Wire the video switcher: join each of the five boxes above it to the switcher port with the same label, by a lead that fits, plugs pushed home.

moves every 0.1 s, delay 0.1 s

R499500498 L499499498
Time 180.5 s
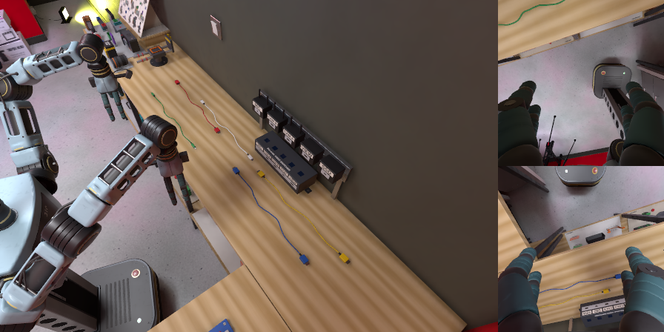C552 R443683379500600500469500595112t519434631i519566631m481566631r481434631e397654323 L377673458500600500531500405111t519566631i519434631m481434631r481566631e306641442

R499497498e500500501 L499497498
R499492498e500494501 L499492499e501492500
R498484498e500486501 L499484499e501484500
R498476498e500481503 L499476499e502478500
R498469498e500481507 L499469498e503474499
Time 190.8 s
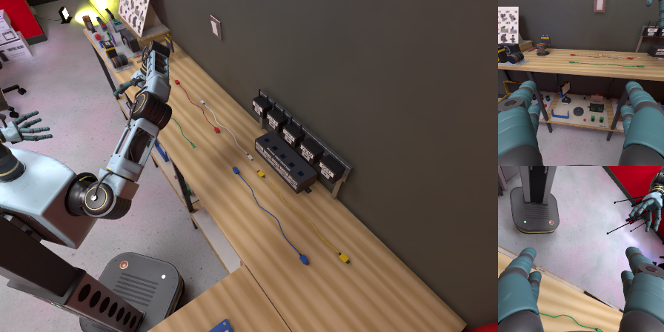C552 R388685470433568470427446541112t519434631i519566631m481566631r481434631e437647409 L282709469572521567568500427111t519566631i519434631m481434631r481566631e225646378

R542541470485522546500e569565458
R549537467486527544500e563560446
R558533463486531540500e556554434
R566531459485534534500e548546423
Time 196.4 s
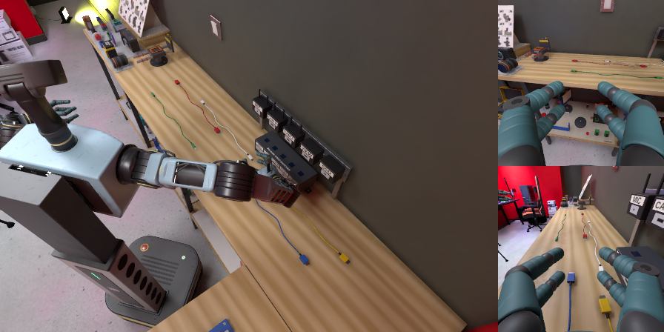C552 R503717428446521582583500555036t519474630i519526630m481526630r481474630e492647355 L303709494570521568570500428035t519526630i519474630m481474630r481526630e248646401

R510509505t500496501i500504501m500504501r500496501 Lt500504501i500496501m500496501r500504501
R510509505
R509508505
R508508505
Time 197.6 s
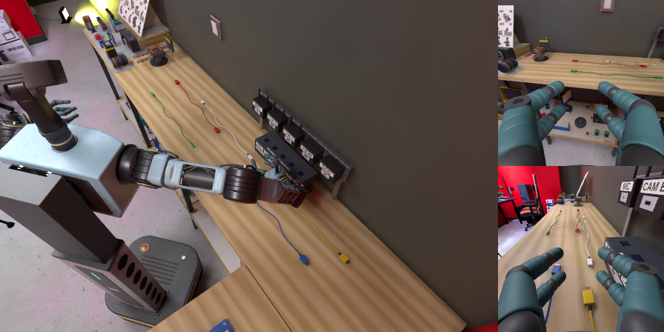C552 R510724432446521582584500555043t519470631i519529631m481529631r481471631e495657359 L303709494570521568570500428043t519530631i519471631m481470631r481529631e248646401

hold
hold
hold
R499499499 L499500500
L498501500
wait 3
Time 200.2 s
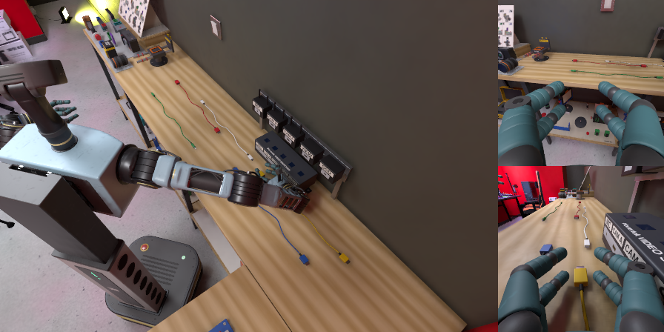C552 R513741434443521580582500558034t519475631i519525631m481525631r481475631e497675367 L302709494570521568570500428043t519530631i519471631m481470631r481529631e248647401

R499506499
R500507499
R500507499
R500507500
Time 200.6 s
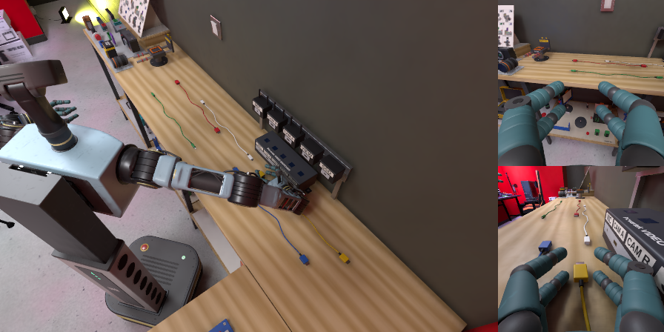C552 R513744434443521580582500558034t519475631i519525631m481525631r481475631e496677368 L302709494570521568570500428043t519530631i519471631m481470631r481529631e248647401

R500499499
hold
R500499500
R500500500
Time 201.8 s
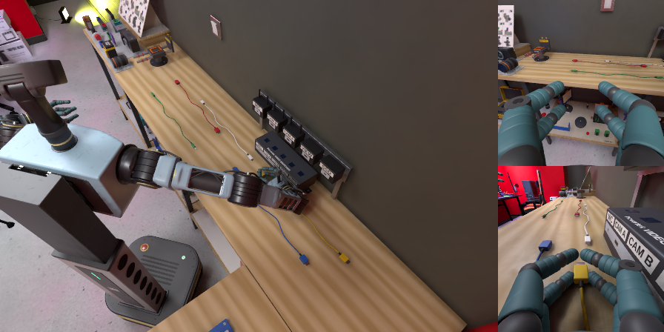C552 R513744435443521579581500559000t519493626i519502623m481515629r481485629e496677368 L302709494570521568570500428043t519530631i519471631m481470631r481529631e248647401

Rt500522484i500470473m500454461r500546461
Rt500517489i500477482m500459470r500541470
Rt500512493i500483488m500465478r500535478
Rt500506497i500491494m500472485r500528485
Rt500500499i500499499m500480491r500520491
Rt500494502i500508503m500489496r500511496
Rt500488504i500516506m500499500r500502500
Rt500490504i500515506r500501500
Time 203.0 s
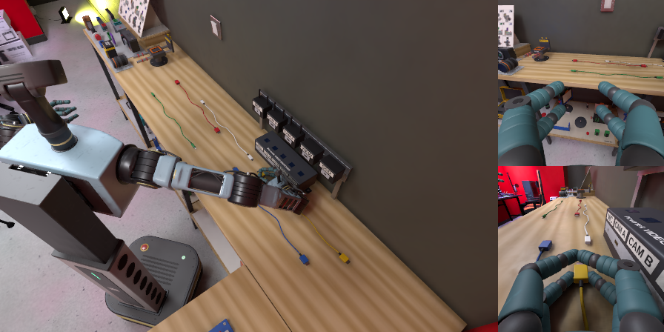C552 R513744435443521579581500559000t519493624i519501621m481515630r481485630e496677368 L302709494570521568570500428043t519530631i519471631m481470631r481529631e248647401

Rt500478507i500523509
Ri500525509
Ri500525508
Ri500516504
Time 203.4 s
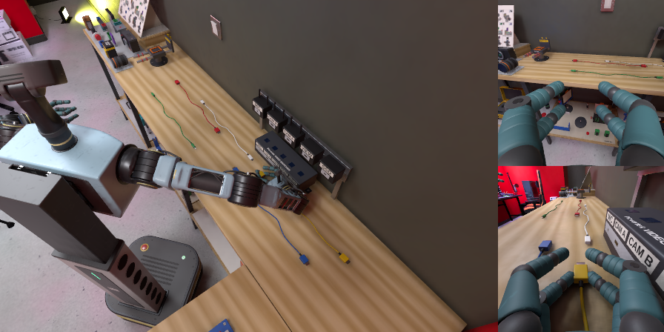C552 R513744435443521579581500559032t519473631i519521630m481515630r481485630e496677368 L302709494570521568570500428043t519530631i519470631m481470631r481529631e248647401

Ri500508501
Rt500501500
hold
hold
hold
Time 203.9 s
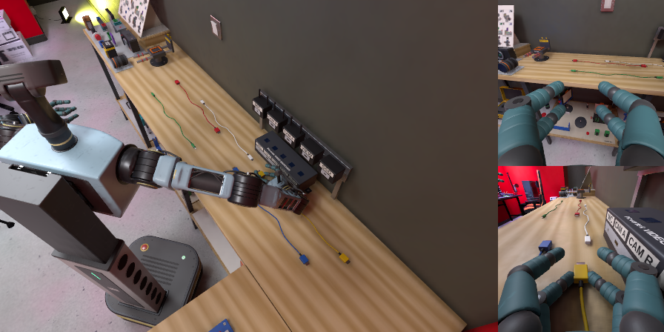C552 R513744435443521579581500559041t519472631i519529631m481515630r481485630e496677368 L302709494570521568570500428043t519530631i519470631m481470631r481529631e248647401

R500491499500501499500
R500483498500503499500
R500479494500510499500
R499481490501516500500
R500484487501521500500
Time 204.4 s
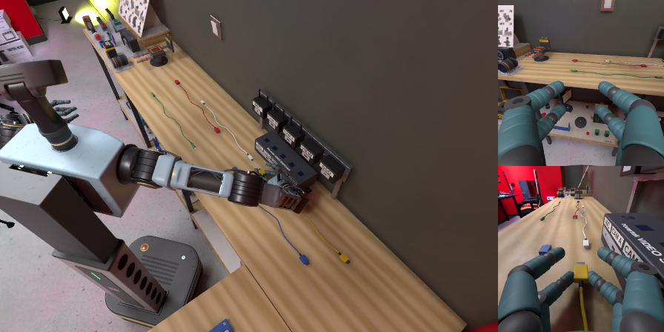C552 R513739434449521583585499553041t519472631i519529631m481515630r481485630e497668364 L303709494570521568570500428043t519530631i519471631m481470631r481529631e248647401

R501487485500523500500
R501489484500523500500
R501491483500523500500
R502492482500523500500
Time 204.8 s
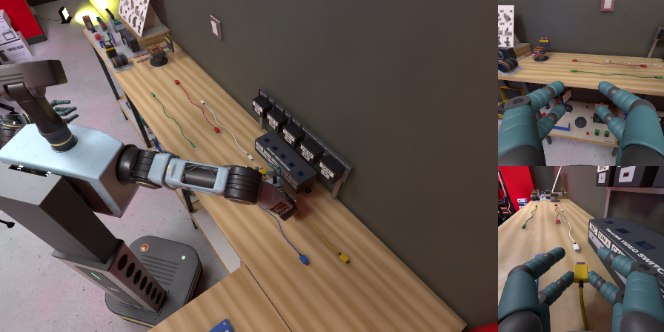C552 R514735430469521593595499531041t519472631i519529631m481515630r481485630e495658360 L302709494570521568570500428043t519530631i519470631m481470631r481529631e248647401

R502493482500523500500
R503494483500523500500
R504495483500523500500
R505496483500523500500
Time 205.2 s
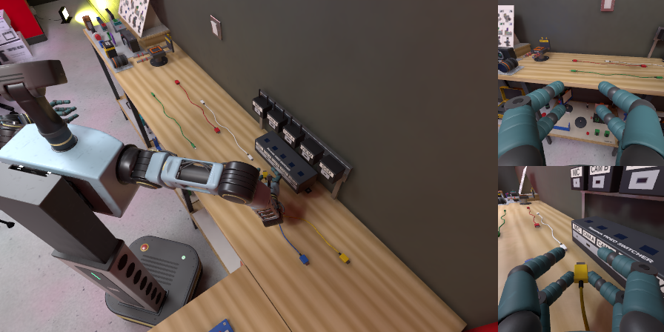C552 R516732424500521598600499500041t519472631i519529631m481515630r481485630e492649355 L302709494570521568570500428043t519530631i519470631m481470631r481529631e248647401

R506498484500523500500
R506500484500523500500
R507501485500523500500
R508502486500523500500
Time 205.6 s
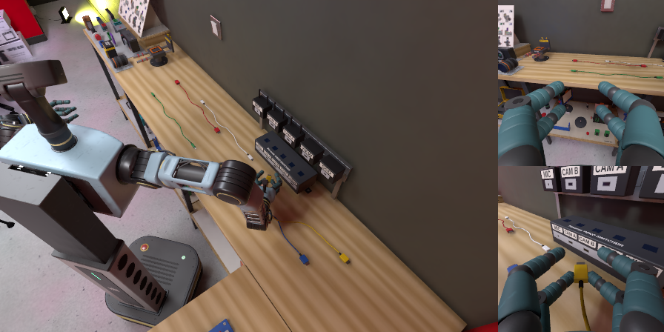C552 R518731419524521595597499476041t519472631i519529631m481515630r481485630e491646353 L302709494570521568570500428043t519530631i519470631m481470631r481529631e248647401

R509503487500523500500
R510505488500524500500
R511506489500524500500
R512506491500524500500
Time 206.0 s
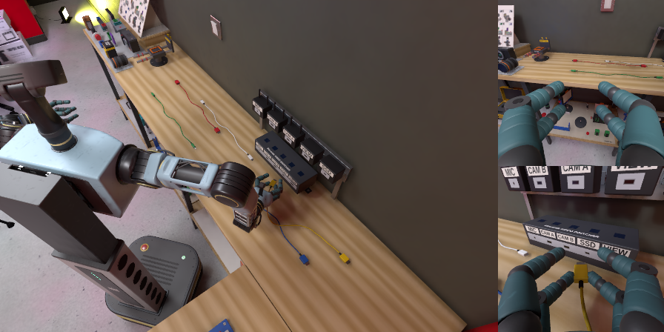C552 R522732414549521585587499450041t519472631i519529631m481515630r481485630e490646352 L302709494570521568570500428043t519530631i519470631m481470631r481529631e248647401

R513506493500523500500
R515506497500523500500
R516506501500521500500
R517506506500515500500
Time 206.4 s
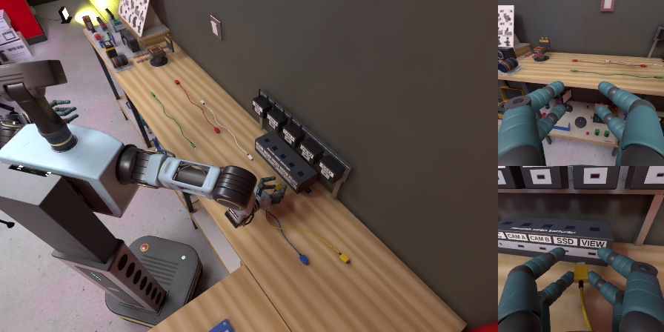C552 R528735411573521566567499426041t519472631i519529631m481515630r481485630e492651352 L302709494570521568570500428043t519530631i519470631m481470631r481529631e248647401

R517505509
R512504507
hold
hold
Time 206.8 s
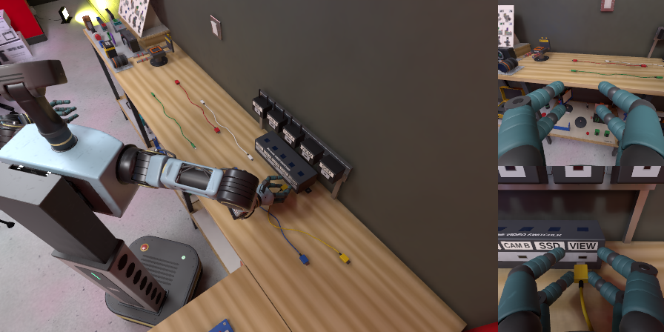C552 R533737414579521558559499420041t519472631i519529631m481515630r481485630e493654353 L302709494570521568570500428043t519530631i519470631m481470631r481529631e248647401

hold
R500499500
R502499500500501500500
R504499501
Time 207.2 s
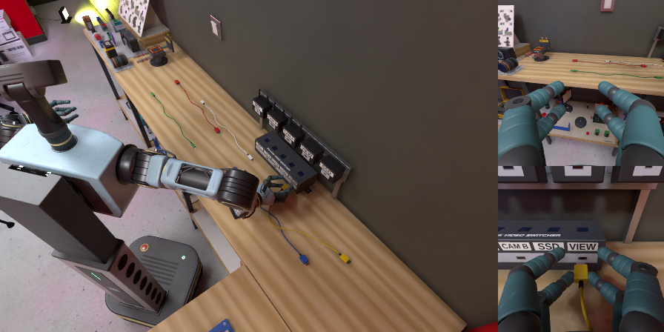C552 R534737414579521558559499419041t519472631i519529631m481515630r481485630e493654353 L302709494570521568570500428043t519530631i519470631m481470631r481529631e248647401

R505499501
R505499502
R505500502
R505500503
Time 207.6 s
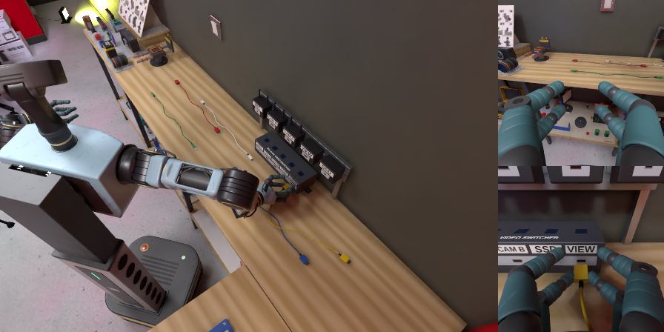C552 R536737415579521557559499419041t519472631i519529631m481515630r481485630e493655354 L302709494570521568570500428043t519530631i519470631m481470631r481529631e248647401

R506500504
R506499504
R506500504
R507500505
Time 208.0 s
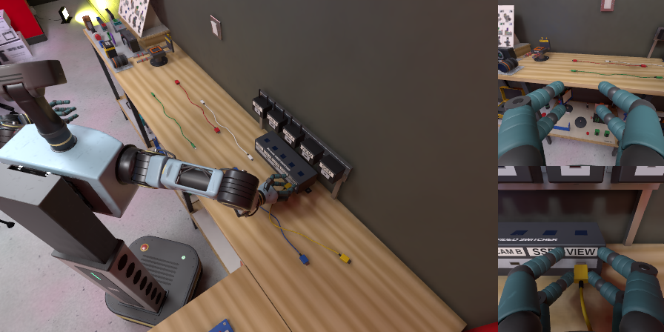C552 R537736415579521557559499419041t519472631i519529631m481515629r481485630e493655354 L302709494570521568570500428043t519530631i519470631m481470631r481529631e248647401

R509501506
R510501507
R511501508
R512501508
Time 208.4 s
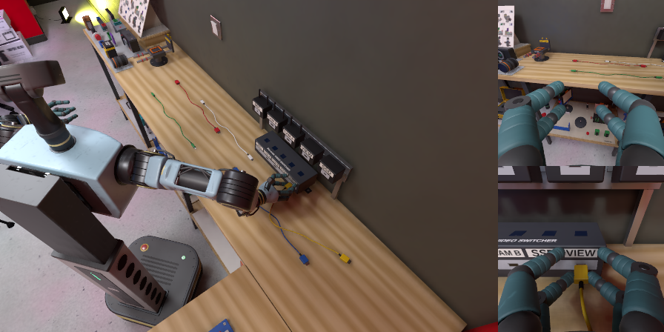C552 R537737416579522557559499419041t519472631i519529631m481515629r481485629e493655354 L302709493570521568570500428043t519530631i519470631m481470631r481529631e248647401

hold
hold
hold
R506500504m500469481r500532481
R503500502m500501500r500501500
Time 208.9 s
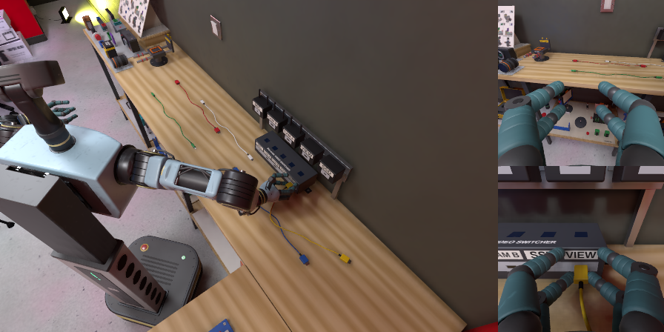C552 R538737416579522557559499419041t519472631i519529631m481515629r481485629e493655354 L302709493570521568570500428043t519530631i519470631m481470631r481529631e248647401

R501500501t500498500i500502500m500502500r500498500
R497498498t500495500i500505500m500503500r500496500
R489493492501500500500t500498500i500502500m500502500
R481485486501499500500i500499500
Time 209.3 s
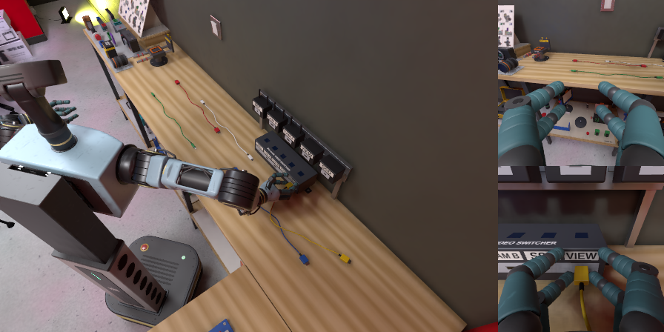C552 R538736417579521557559499419046t519469631i519531631m481519630r481482630e493654354 L303709494570521568570500428043t519530631i519470631m481470631r481529631e248647401

R476479483501495500500e488477484
R475477484500490500500m500509501r500491501
R476481490500484500500m500510501r500490501
R476486497500480500500
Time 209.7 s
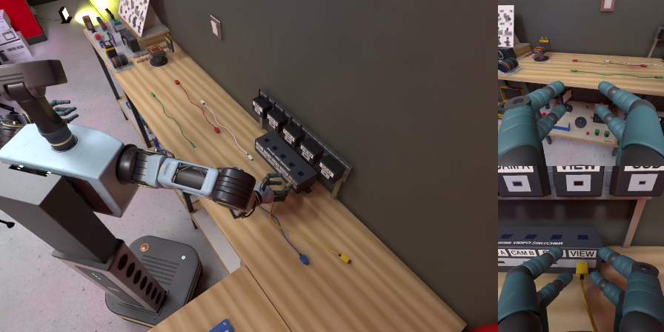C552 R530730411575521563564500423044t519470631i519530631m481523630r481477630e488646349 L302709494570521568570500428043t519530631i519470631m481470631r481529631e248647401

R476492504500477500500
R476495509500476500500
R477498512500476500500m500502500r500498500
R478499513500476500500
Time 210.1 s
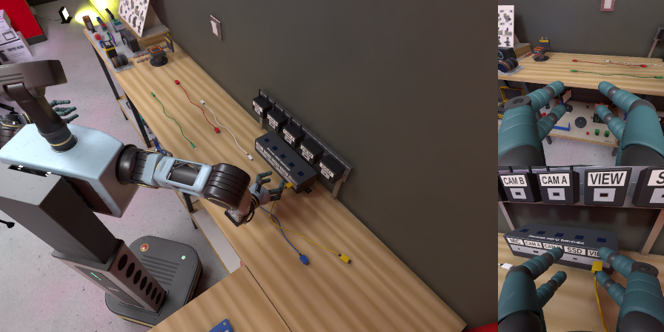C552 R521727413556521580582500443044t519470631i519530631m481529631r481471631e487641348 L302709494570521568570500428043t519530631i519470631m481470631r481529631e248647401

R478500514500476500500
R478500515500476500500
R478501515500476500500
R478501515500476500500
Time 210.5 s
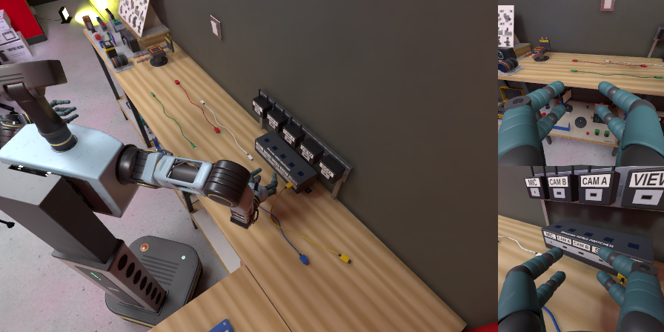C552 R513727418532521592595500468044t519470631i519530631m481530631r481470631e487641350 L302709494570521568570500428043t519530631i519470631m481470631r481529631e248647401

R478501515500476500500
R479501516500477500500
R479501516500477501500
R479501516500477501500
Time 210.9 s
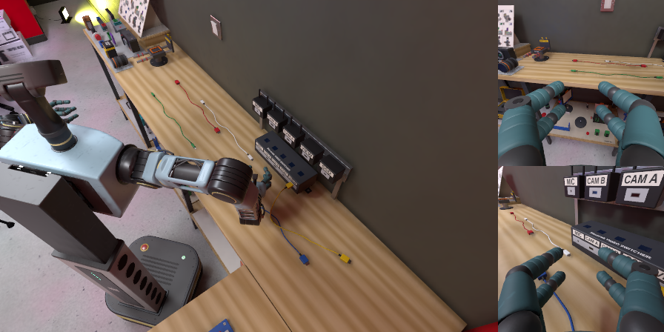C552 R505727424505521598600500495044t519470631i519530631m481530631r481470631e489642353 L302709494570521568570500428043t519530631i519470631m481470631r481529631e248647401

R479502516500476500500
R479503516501476500500
R479505515500477500500
R480507515500477500500
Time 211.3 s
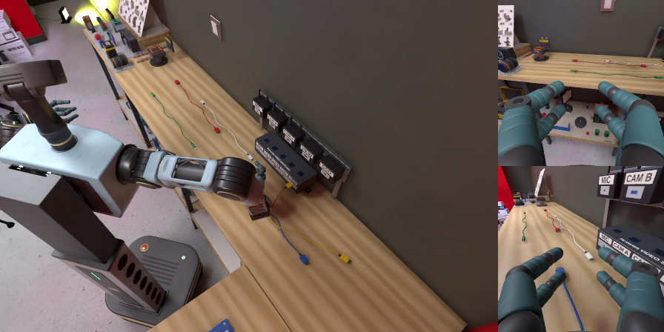C552 R497728429477521595597500524044t519470631i519530631m481530631r481470631e492646356 L302709494570521568570500428043t519530631i519470631m481470631r481529631e248647401

R481510515500477500500
R482513515500478500500
R484516513500482500500
R486517510500487500500
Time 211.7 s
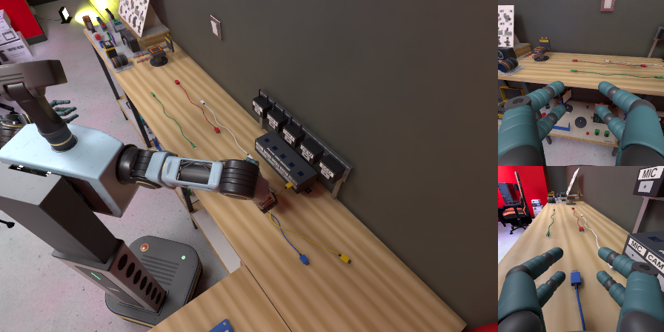C552 R490732434452521585587500549044t519470631i519530631m481530631r481470631e495654360 L302709494570521568570500428043t519530631i519470631m481470631r481529631e248647401

R490513506
hold
hold
hold
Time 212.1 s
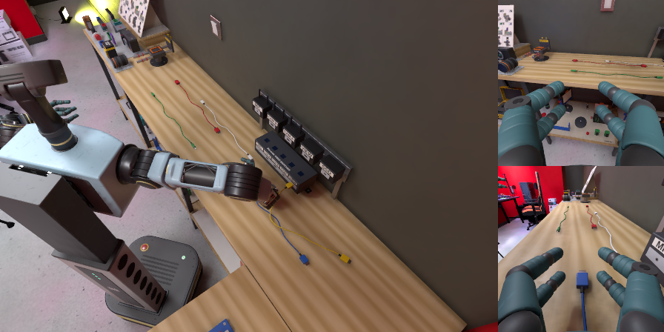C552 R486736437445521581583500556044t519470631i519530631m481530631r481470631e496658361 L302709494570521568570500428043t519530631i519470631m481470631r481529631e248647401

hold
hold
R499509504t500505500i500495501m500496501r500504501
R498518508i500495501
R498522508i500496500m500496500r500504500
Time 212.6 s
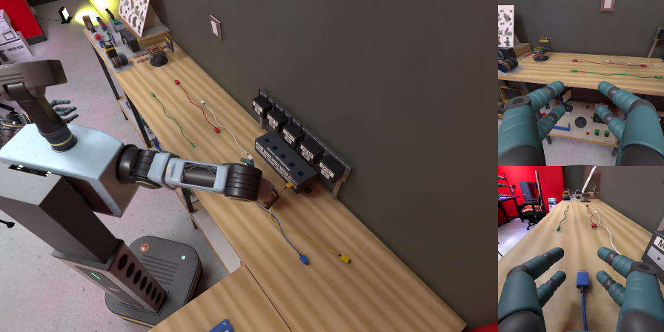C552 R486738438445521581583500556037t519473631i519527631m481528631r481472631e496660362 L302709494570521568570500428043t519530631i519470631m481470631r481529631e248647401

R499520505t500511497i500484495m500484496r500516496
R499513501t500501500i500499500m500498500r500502500
hold
hold
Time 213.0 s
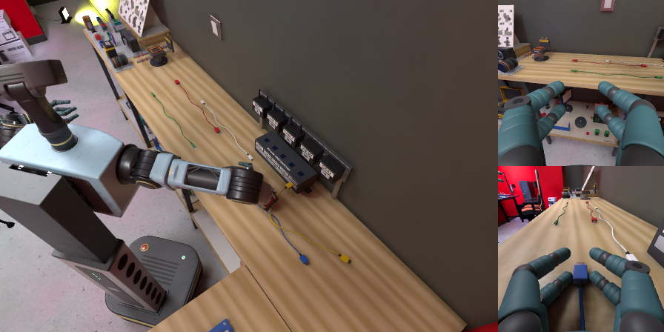C552 R486744439445521581583500556028t519477631i519521631m481521630r481478630e496665363 L302709494570521568570500428043t519530631i519470631m481470631r481529631e248647401

Rm500504501r500496501
Ri500502500
Rm500503500r500497500
R500500500t500511500i500494500m500495500r500505500
R500500501i500492500m500491500r500510500
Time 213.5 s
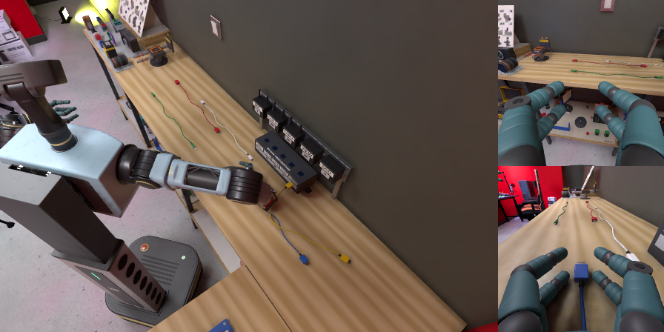C552 R486744439445521581583500556033t519476631i519525631m481525631r481475631e496665363 L302709494570521568570500428043t519530631i519470631m481470631r481529631e248647401

Rt500505498i500491498m500492498r500508498
Rt500518491i500470486m500470486r500530486
Rt500530481i500454467m500454467r500545467
Rt500535474i500454454m500449451r500551451
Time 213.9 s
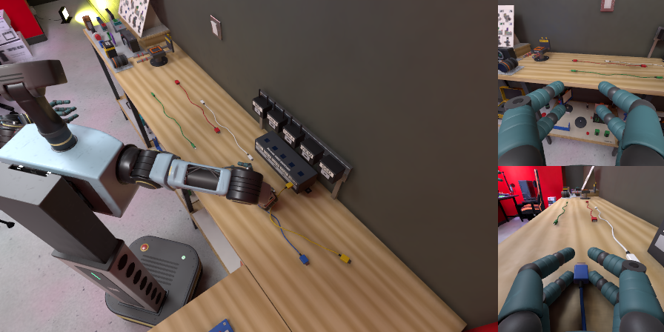C552 R486744439445521581583500556000t519493627i519505626m481516630r481484630e496665363 L302709494570521568570500428043t519530631i519470631m481470631r481529631e248647401

Rt500526480i500464464m500451454r500549454
Rt500521485i500470473m500455463r500545463
Rt500503499i500491497m500457468r500543468
Rt500477505i500523506
hold
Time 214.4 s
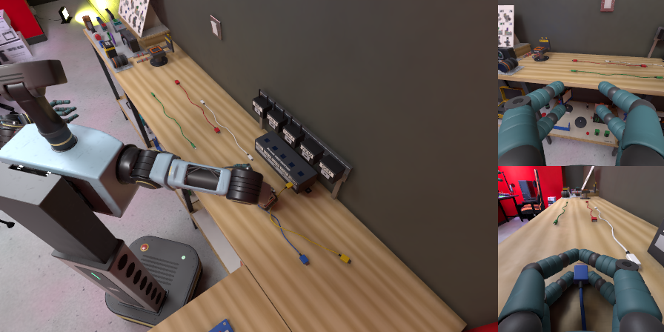C552 R486744439445521581583500556000t519489628i519505626m481515630r481485630e496665363 L302709494570521568570500428043t519530631i519470631m481470631r481529631e248647401

hold
Rt500494501i500513502
hold
hold
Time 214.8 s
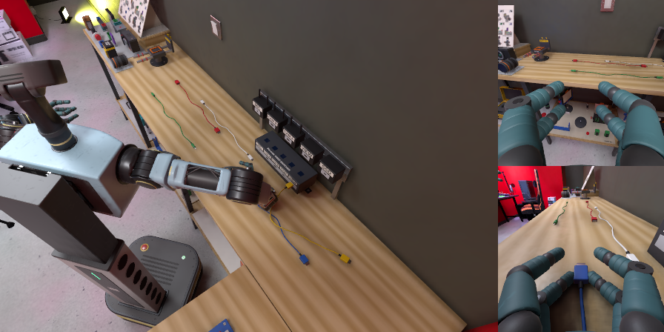C552 R486744439445521581583500556038t519471631i519526631m481515630r481485630e496665363 L302709494570521568570500428043t519530631i519470631m481470631r481529631e248647401

hold
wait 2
R500491499500502500500
R501483499500504500500
R503479498500510500500
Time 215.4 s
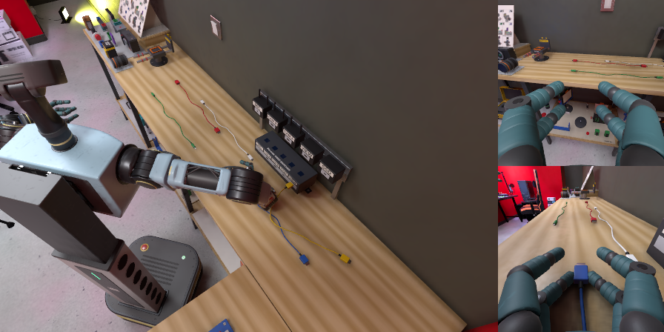C552 R486741439447521582584500554040t519471631i519528631m481515630r481485630e496663363 L303709494570521568570500428043t519530631i519470631m481470631r481529631e248647401

R504481497500516500500
R507484495500520500500
R509486495500522500500
R511489494500523500500
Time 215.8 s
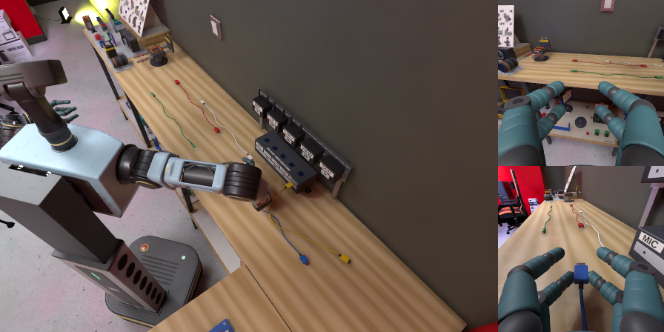C552 R488735439466521591594500535040t519472631i519528631m481515630r481485630e495654360 L302709494570521568570500428043t519530631i519470631m481470631r481529631e248647401

R512491494500523500500
R512492494500523500500
R513493494500522500500
R514494494500522500500
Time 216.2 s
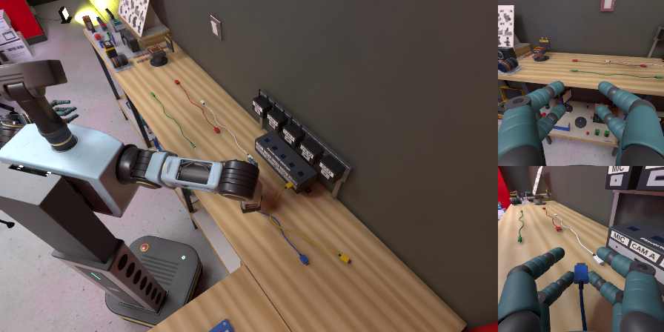C552 R493732437492521597600500508040t519472631i519528631m481515630r481485630e493649357 L302709494570521568570500428043t519530631i519470631m481470631r481529631e248647401

R514496493500523500500
R514497493500523500500
R514499494500523500500
R515500495501523500500
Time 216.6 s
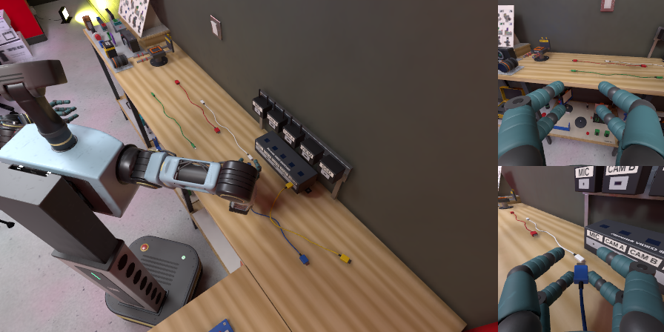C552 R499731435518521596598500481040t519472631i519528631m481515630r481485630e492648355 L302709494570521568570500428043t519530631i519470631m481470631r481529631e248647401

R515502495500523500500
R514503495500523500500
R514504495500523500500
R514505495500523500500
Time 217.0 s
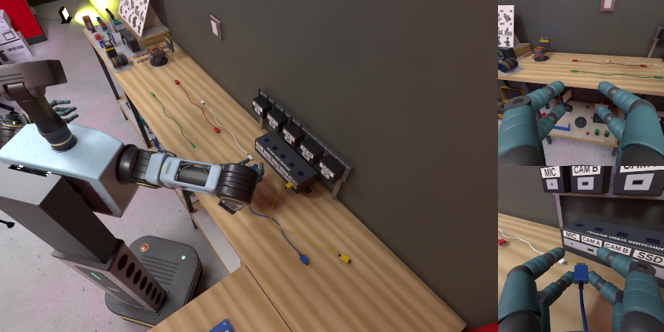C552 R505732433544521588589500455040t519472631i519528631m481515630r481485630e493651355 L302709494570521568570500428043t519530631i519470631m481470631r481529631e248647401

R514506496500523500500
R515506498500523500500
R515506500500523500500
R515505503500522500500
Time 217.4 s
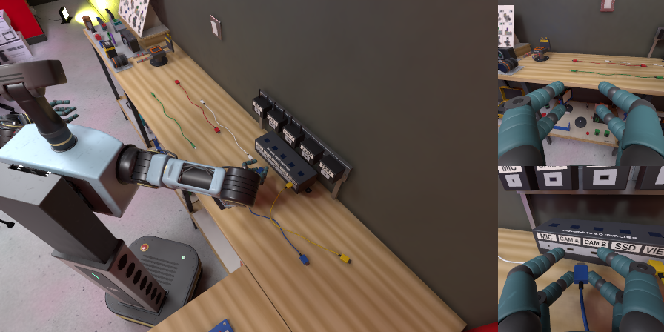C552 R511734432566521573574501433040t519472631i519528631m481515630r481485630e494658357 L302709494570521568570500428043t519530631i519470631m481470631r481529631e248647401

R515505505499521500500
R516505509500515500500
R516505510
R512503508
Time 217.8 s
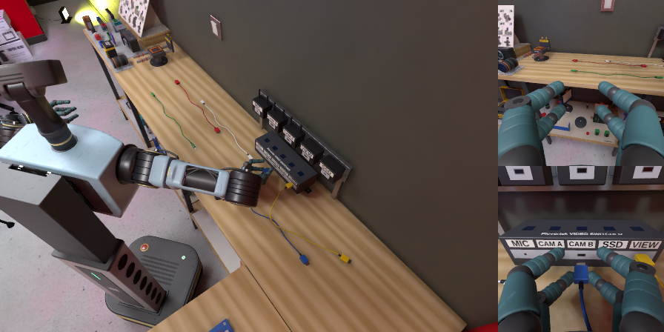C552 R516736435578521558560500420040t519472631i519528631m481515630r481485630e496664361 L302709494570521568570500428043t519530631i519470631m481470631r481529631e248647401

hold
hold
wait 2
R501500500500500499500
R503500501
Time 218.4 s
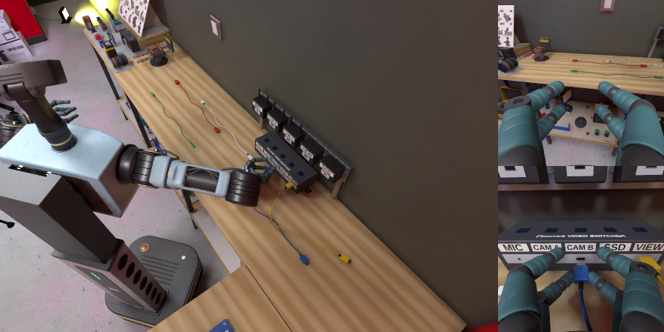C552 R518737436579521558559501420040t519472631i519528631m481515630r481485630e496665362 L302709494570521568570500428043t519530631i519470631m481470631r481529631e248647401

R504500503500499498500
R504500503
R504500503
R505500503
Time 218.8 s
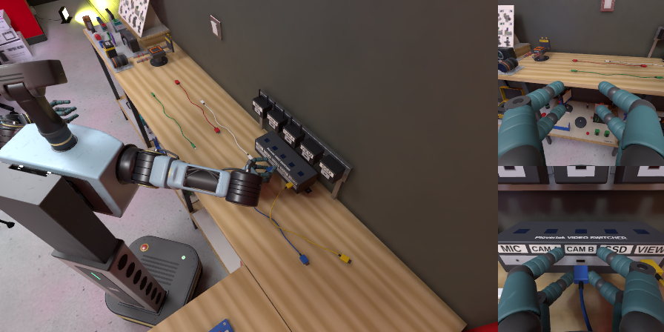C552 R519737437579520559560499420040t519472631i519528631m481515630r481485630e496666362 L302709494570521568570500428043t519530631i519470631m481470631r481529631e248647401

R506499504
R505500504
R506500504
R507500504
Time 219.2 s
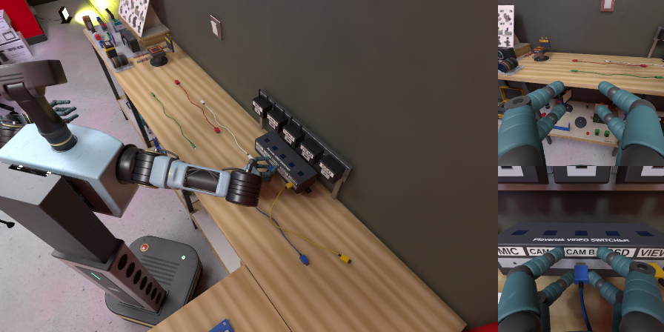C552 R521737438578520559560499420040t519472631i519528631m481515630r481485630e496666362 L302709494570521568570500428043t519530631i519470631m481470631r481529631e248647401

R508500505
R509500506
R510501507
R510501507
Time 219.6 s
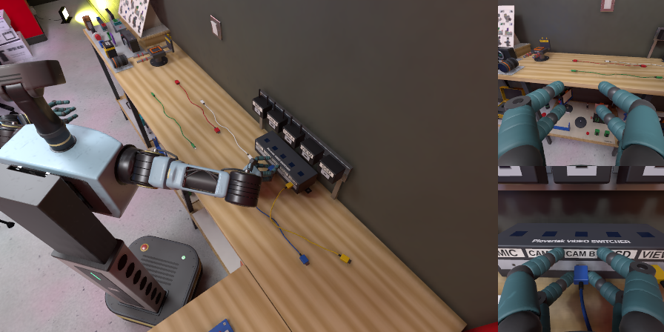C552 R522737439578520559560499420040t519472631i519528631m481515630r481485630e496666362 L302709493570521568570500428043t519530631i519470631m481470631r481529631e248647401

R509501505
Ri500500499
Ri500501499
hold
